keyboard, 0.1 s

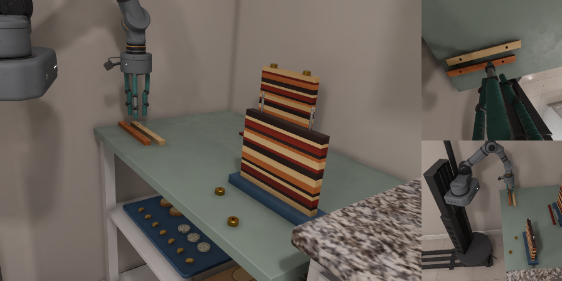R -232 353 1225, 0 100 -1, 90 0 -45, 40. Base. Camera 442, 2 34 94, 100 -5 0

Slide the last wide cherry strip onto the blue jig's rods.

> a7 f12 w7
